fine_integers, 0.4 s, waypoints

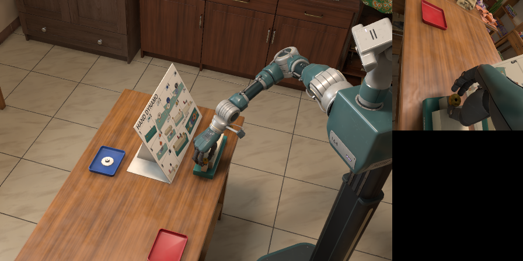R 388 -356 90, 0 0 -100, 96 27 0, 26, tips 15 26 124, 24 68 125, 6 67 125, -10 42 59, -22 41 54. Base. Camera 969 752 1481, -31 -64 -70, -92 38 6
38849,-35648,9043,18932,25029,-7,2632,1472,2584,12438,2376,6754,12545,588,6678,12510,-1001,4213,5912,-2218,4059,5384,0,0,0

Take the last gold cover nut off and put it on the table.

38778,-35684,9023,27241,15524,-65,2523,1515,2694,12423,2363,6821,12593,586,6687,12507,-998,4190,6211,-2207,4058,5537,-3,0,-2
